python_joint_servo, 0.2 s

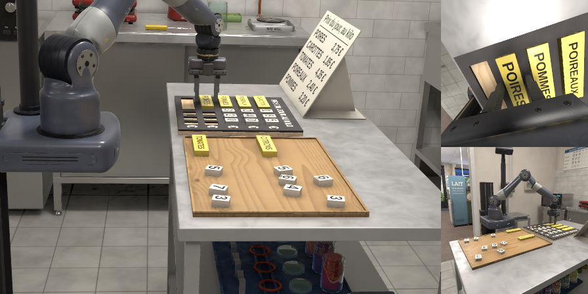R joints -50 55 66 0 58 -41, 419 425 35, 0 0 -100, 100 1 0, 46. Torso joints 534. Base. Camera 267 -1739 594, 9 95 -31, 100 -8 4
arm.servo_j([-0.867, 0.968, 1.152, 0.003, 1.017, -0.711])
arm.gripper.move(0.046)
torso.move(0.534)
base.move(0.000, 0.000, 0.000)

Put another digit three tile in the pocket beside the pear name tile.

arm.servo_j([-0.842, 0.902, 1.216, 0.003, 1.020, -0.732])
